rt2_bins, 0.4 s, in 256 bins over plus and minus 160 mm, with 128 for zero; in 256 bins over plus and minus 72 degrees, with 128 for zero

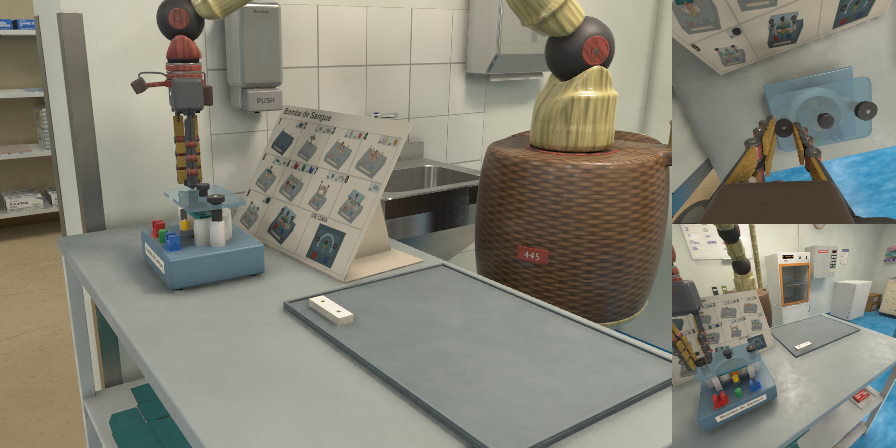R 579 -532 163, 0 -1 -100, 54 84 0, 27. Camera 1337 393 401, -76 -58 -28, -61 79 0

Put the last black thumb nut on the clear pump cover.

0 128 128 128 128 128 130 182
